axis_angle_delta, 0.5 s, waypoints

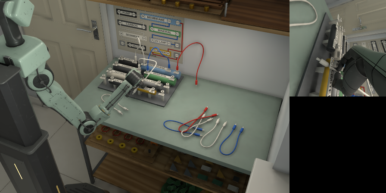R 642 -196 79, 59 -28 -76, 48 87 5, 0, tips 22 43 129, 25 65 131, 8 52 89, -13 48 80. Base. Camera -678 -902 1249, 67 35 -65, 43 -90 -4

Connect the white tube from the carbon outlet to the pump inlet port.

position: -0.7 -3.0 0.4; thumb: 0.3 2.4 -1.4; index: 0.5 -2.1 -1.5; middle: 0.0 0.0 -0.4; ring: 0.0 0.0 -0.4
